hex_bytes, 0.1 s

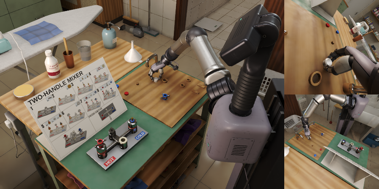R 74 970 1214, 0 100 0, -100 0 -3, 21, tips 13 24 104, 20 58 105, 5 57 105, -8 34 49. Base. Camera 1000, -1 67 74, 100 1 0

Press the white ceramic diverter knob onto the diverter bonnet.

83181A749800800800ECB80080080080080080080080080080080D7ED800800800
